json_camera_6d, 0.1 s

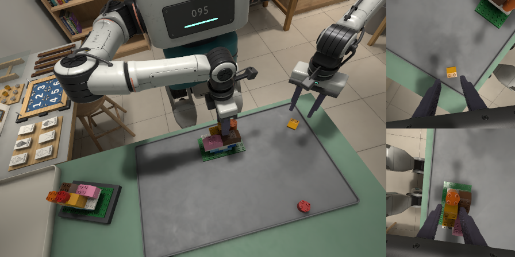R 101 -11 676, 15 52 84, 21 82 -54, 43. L 363 -63 675, 15 52 84, -81 -43 41, 47. Base. Camera 1470, -15 -52 -84
{"right": {"position": [0.101, -0.011, 0.676], "rotation": [0.966, -0.259, -0.011, 0.212, 0.815, -0.539], "gripper": 0.043}, "left": {"position": [0.363, -0.063, 0.675], "rotation": [-0.571, 0.740, -0.356, -0.807, -0.426, 0.409], "gripper": 0.047}, "base": [0.000, 0.000, 0.000]}

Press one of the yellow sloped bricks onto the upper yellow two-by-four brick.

{"right": {"position": [0.101, -0.010, 0.676], "rotation": [0.966, -0.260, -0.011, 0.213, 0.815, -0.539], "gripper": 0.044}, "left": {"position": [0.363, -0.063, 0.674], "rotation": [-0.571, 0.740, -0.357, -0.807, -0.426, 0.409], "gripper": 0.047}, "base": [0.000, 0.000, 0.000]}
